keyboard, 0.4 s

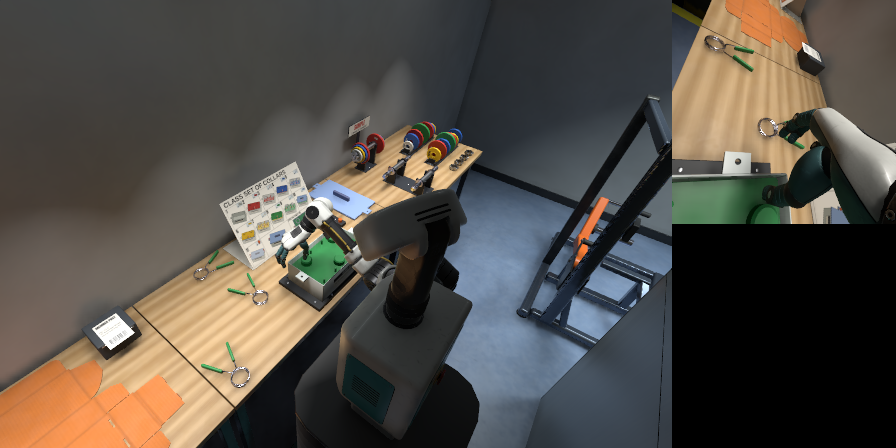R -101 939 876, -2 100 -1, -89 -2 -45, 67, tips 15 6 124, 24 88 126, 6 88 126, -10 40 66, -22 39 60. Base. Camera 1099, 4 65 76, 100 -5 0

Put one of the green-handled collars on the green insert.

> a91 f5 s41 e6 l1
